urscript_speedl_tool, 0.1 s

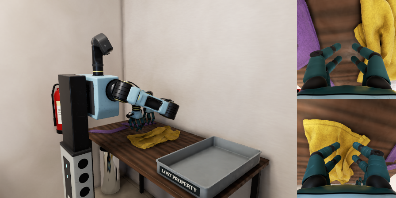R -83 459 1349, -1 99 12, -77 -9 63, 28, tips 18 -22 131, 19 22 131, -19 22 131, -19 -22 131. L 3 491 1602, 0 100 -1, 52 -1 -85, 24, tips 18 20 131, 19 -20 131, -19 -19 131, -19 20 131. Base. Camera 562, 0 18 98, 100 0 0

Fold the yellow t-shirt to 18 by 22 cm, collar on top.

speedl(in_tool([0.000, 0.000, 0.000, 0.00, 0.00, 0.00]), a=5) # right
rq_move(191) # right
set_thumb([0.000, 0.000, 0.000]) # right
set_index([0.000, 0.000, 0.000]) # right
set_middle([0.000, 0.000, 0.000]) # right
set_ring([0.000, 0.000, 0.000]) # right
speedl(in_tool([0.060, 0.014, 0.071, -0.03, -0.01, 0.47]), a=5) # left
rq_move(199) # left
set_thumb([0.000, 0.000, 0.000]) # left
set_index([0.000, 0.000, 0.000]) # left
set_middle([0.000, 0.000, 0.000]) # left
set_ring([0.000, 0.000, 0.000]) # left
set_base([0.000, 0.000, 0.00])
